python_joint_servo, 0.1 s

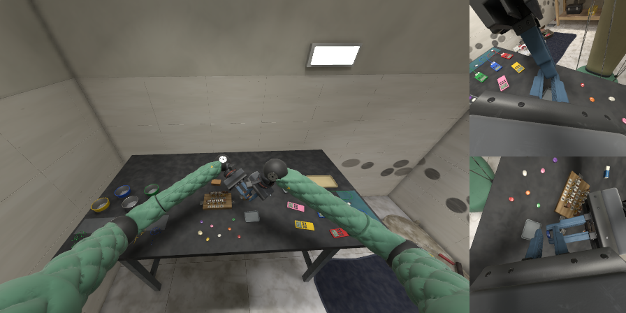R joints 35 39 -47 126 -121 87 -69, 610 -66 180, 12 41 -90, 70 61 37, 21. L joints 42 24 -55 92 -65 92 -106, 626 -60 167, -70 -61 -37, -47 79 -39, 16. Torso joints 779. Camera 150 -1 771, 79 1 -61, 1 -100 0
right.servo_j([0.606, 0.672, -0.826, 2.194, -2.103, 1.525, -1.199])
right.gripper.move(0.021)
left.servo_j([0.741, 0.416, -0.955, 1.610, -1.130, 1.612, -1.842])
left.gripper.move(0.016)
torso.move(0.779)

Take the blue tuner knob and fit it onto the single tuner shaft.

right.gripper.move(0.000)
left.gripper.move(0.011)
